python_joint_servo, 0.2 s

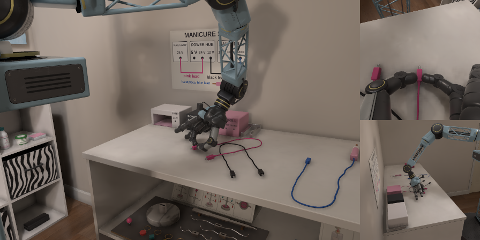R joints 26 79 36 77 -25 68 -61, 673 21 15, -53 27 -80, 32 94 10, 8, tips 0 -18 158, 30 123 159, 0 13 160, -30 121 161. Torso joints 656. Base. Camera -128 -655 420, 70 66 -27, 68 -73 -4
arm.servo_j([0.451, 1.373, 0.627, 1.351, -0.431, 1.187, -1.064])
arm.gripper.move(0.008)
arm.move_thumb(0.000, -0.018, 0.158)
arm.move_index(0.030, 0.123, 0.159)
arm.move_middle(0.000, 0.013, 0.160)
arm.move_ring(-0.030, 0.121, 0.161)
torso.move(0.656)
base.move(0.000, 0.000, 0.000)

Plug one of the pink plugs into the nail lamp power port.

arm.servo_j([0.471, 1.330, 0.650, 1.392, -0.397, 1.172, -1.016])
arm.gripper.move(0.000)
arm.move_thumb(0.000, -0.005, 0.149)
arm.move_index(0.030, 0.114, 0.166)
arm.move_middle(0.000, -0.009, 0.145)
arm.move_ring(-0.030, 0.114, 0.166)
